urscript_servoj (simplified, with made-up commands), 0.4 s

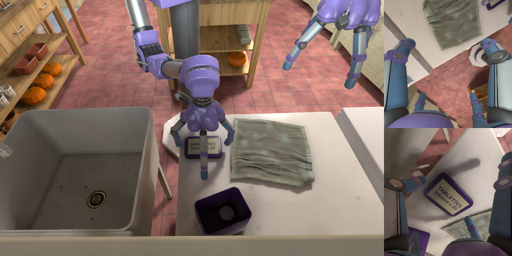R joints 28 8 88 63 -146 0, 634 -328 35, 7 -5 -100, 54 84 0, 146, tips 0 -83 179, 143 0 160, 0 83 179, -144 0 159. L joints 73 -21 43 64 -160 156, 737 17 282, 0 0 -100, -36 -93 0, 195, tips 0 110 179, 110 0 179, 0 -110 179, -110 0 179. Camera 994 -575 643, -55 32 -77, 54 84 -4
right: servoj([0.4893, 0.1363, 1.5334, 1.1012, -2.5443, -0.0038])
right: rq_move(64)
right: set_thumb([0.000, -0.083, 0.179])
right: set_index([0.143, 0.000, 0.160])
right: set_middle([0.000, 0.083, 0.179])
right: set_ring([-0.144, 0.000, 0.159])
left: servoj([1.2788, -0.3580, 0.7487, 1.1089, -2.7839, 2.7230])
left: rq_move(0)
left: set_thumb([0.000, 0.110, 0.179])
left: set_index([0.110, 0.000, 0.179])
left: set_middle([0.000, -0.110, 0.179])
left: set_ring([-0.110, 0.000, 0.179])

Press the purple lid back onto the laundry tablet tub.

right: servoj([0.4730, 0.1353, 1.5143, 1.0454, -2.4690, -0.0631])
right: rq_move(63)
right: set_thumb([0.000, -0.083, 0.178])
right: set_index([0.146, 0.000, 0.158])
right: set_middle([0.000, 0.084, 0.178])
right: set_ring([-0.146, 0.000, 0.158])
left: servoj([1.2788, -0.3580, 0.7489, 1.1099, -2.7849, 2.7241])
